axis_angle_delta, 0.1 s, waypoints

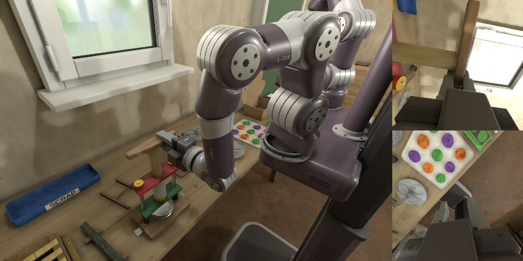R 247 -326 273, 0 0 -100, -60 -80 0, 42. L 363 366 327, 100 -1 1, -1 -1 100, 20. Base. Camera -40 661 666, 56 -63 -53, -74 -67 1

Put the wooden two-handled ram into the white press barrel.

right position: 0.0 0.0 0.0; rotation: -0.24 0.10 0.96 0.3
left position: 0.0 -0.1 -1.3; rotation: -0.96 0.11 0.24 0.4; gripper: 0.0
base: 0.1 0.0 0.0
